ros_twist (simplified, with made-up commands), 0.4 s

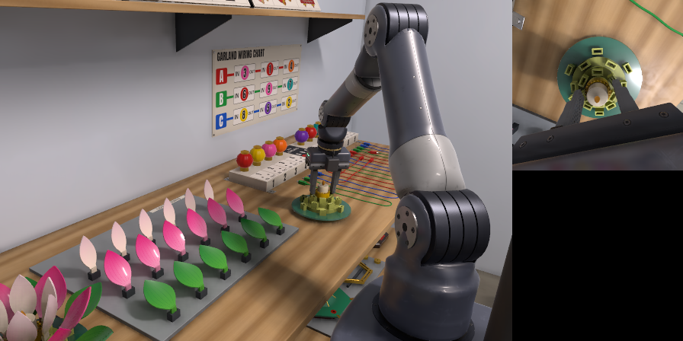R 427 -377 70, 10 -9 -99, -71 -70 -1, 49. Base. Camera -26 664 525, 51 -79 -34, -83 -56 4

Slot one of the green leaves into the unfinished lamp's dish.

twist: {linear: {x: 0.017, y: 0.069, z: 0.129}, angular: {x: 0.03, y: 0.05, z: 0.25}}
gripper: {position: 0.067}
cmd_vel: {linear: {x: 0.000, y: 0.000}, angular: {z: 0.000}}
